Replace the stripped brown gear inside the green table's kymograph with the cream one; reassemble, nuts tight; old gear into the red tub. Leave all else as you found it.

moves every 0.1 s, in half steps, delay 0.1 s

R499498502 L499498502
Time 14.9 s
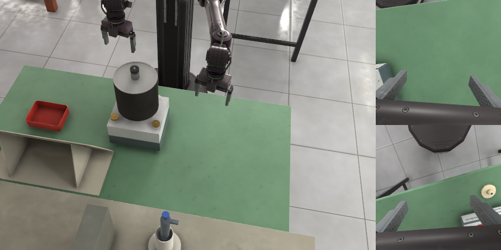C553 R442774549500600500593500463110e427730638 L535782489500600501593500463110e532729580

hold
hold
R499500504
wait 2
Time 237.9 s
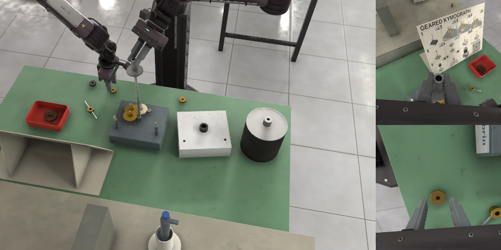C553 R432810528500600499473499404038e373701551 L465726477447566447430500571017e576679507

L502512504
hold
hold
L503506503
L503500503
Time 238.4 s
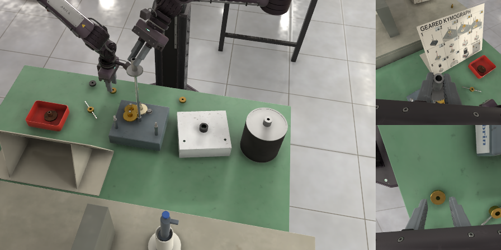C553 R432811528500600500473500404038e373701550 L465726477447566448430500572017e576679507

L502494501
L502490501
hold
hold
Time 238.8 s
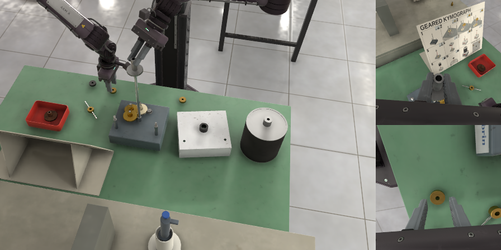C553 R432810528500600500473500404038e373701551 L465725477447568449430500572017e576678507

hold
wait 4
L502504504
L502510504
L502510501
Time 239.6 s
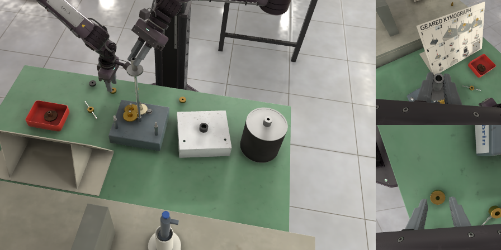C553 R432810528500600500473500404038e373701551 L465726477447567448430500572017e576678507

L502512501
hold
hold
L502512501
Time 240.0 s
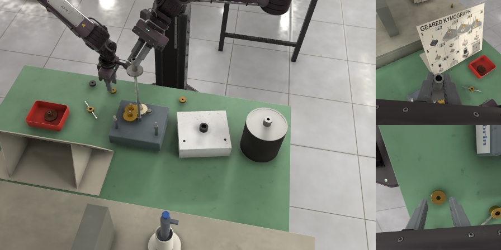C553 R432810528500600499473499404038e373701550 L465726477447566448430500572017e576679507

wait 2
L502506504
L503500505
L502496507e496488499
L503490508
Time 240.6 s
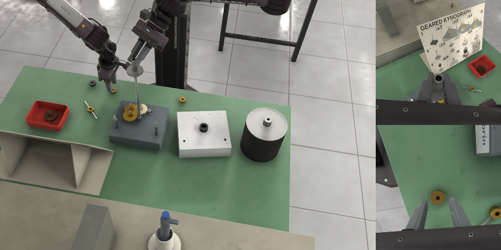C553 R432811528500600500473500404038e373701550 L465726477447567448430500571017e576679507

hold
hold
hold
hold
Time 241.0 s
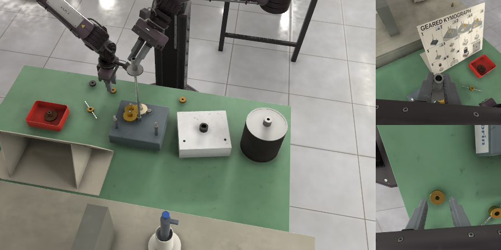C553 R432811528500600500473500404038e373701551 L465725477447567448430500571017e576677507

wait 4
L503498508
L503504508
L503510508
L502512507
L502512507501502498500
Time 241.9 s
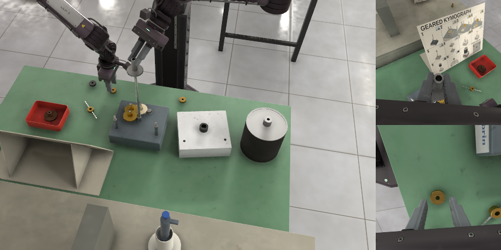C553 R432810528500600500473500404038e373700551 L465726477447567447430501571017e576678507

hold
hold
L502506507
L502500507
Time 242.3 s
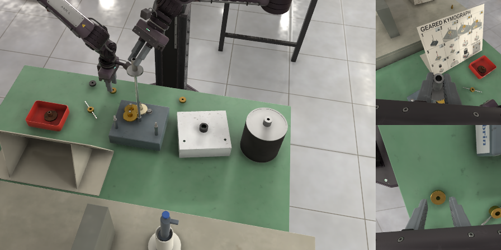C553 R432810528500600499473499404038e374701550 L465726477446566447430501572017e577678508

L502494507
L502490507
hold
hold
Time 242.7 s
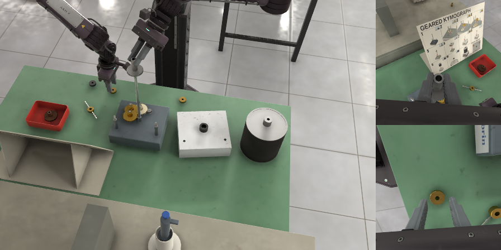C553 R432811528500600500473500404038e373701551 L465726477447567448430501572017e576678507

hold
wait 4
L502502507
L502508507
L503512508500500500500
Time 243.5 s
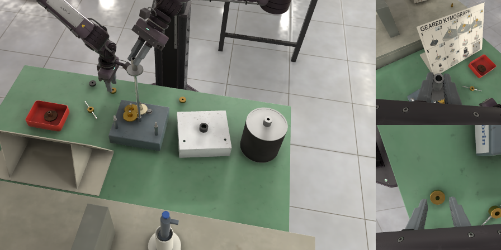C553 R432810528500600500473500404038e373700551 L465725477447567448430501572017e576678507

L503512508
hold
hold
L502506504
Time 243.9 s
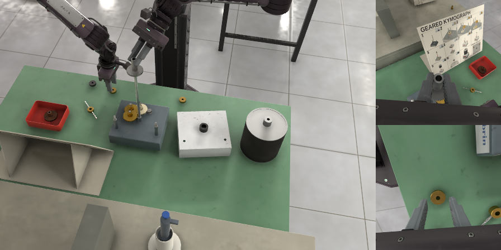C553 R432810528500600499473499404038e373700550 L465726477446565446430501571017e577679508

L502500504
L502496501
L502492501
L500490503
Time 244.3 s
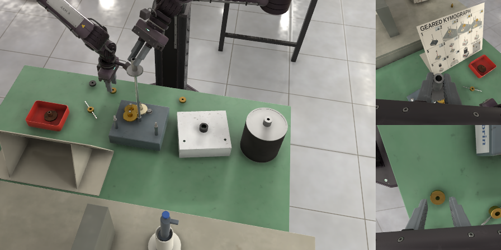C553 R432811528500600500473500404038e373701550 L465726477447567448430501572017e576678507

hold
hold
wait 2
L503498503
hold
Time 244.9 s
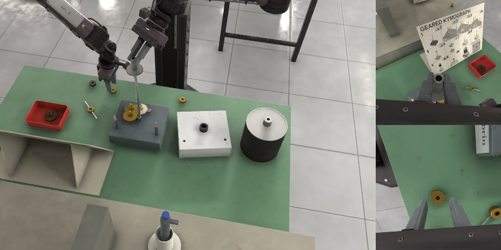C553 R432810528500600500473500404038e373701551 L464725477447567448430501572017e576678507

hold
hold
L500504503
L500510503
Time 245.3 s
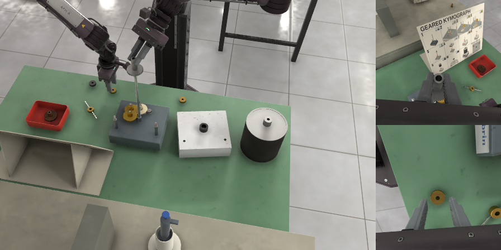C553 R432810528500600500473500404038e373701551 L465725477447567448430501572017e576678507

L500510503
L503512503
hold
hold
